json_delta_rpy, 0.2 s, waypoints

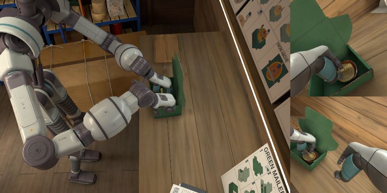R 655 -259 194, -7 14 -99, 93 38 -1, 13, tips 21 35 153, 23 82 155, 9 54 93. L 645 -38 66, 0 0 -100, -99 -14 0, 6, tips 22 -43 153, 34 -68 155, 10 -70 155. Base. Camera 693 -1173 1278, -9 68 -73, 100 7 -5

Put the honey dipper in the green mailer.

{"right": {"position": {"x": 0.0, "y": -0.2, "z": -0.4}, "rotation": {"roll": -0.2, "pitch": -0.2, "yaw": 0.0}, "thumb": {"thumb_x": -0.3, "thumb_y": -1.1, "thumb_z": 0.1}, "index": {"index_x": -0.1, "index_y": 0.1, "index_z": 0.0}, "middle": {"middle_x": 0.0, "middle_y": 0.7, "middle_z": -0.6}}, "left": {"position": {"x": -0.3, "y": -0.2, "z": -4.1}, "rotation": {"roll": 0.0, "pitch": -0.1, "yaw": 0.0}, "grip": 0.00, "thumb": {"thumb_x": 1.5, "thumb_y": -10.1, "thumb_z": -3.0}, "index": {"index_x": -1.4, "index_y": 5.2, "index_z": -1.8}, "middle": {"middle_x": -0.9, "middle_y": 2.9, "middle_z": -1.5}}, "base": {"forward": -0.5, "left": -0.1, "turn_left": 0.0}}
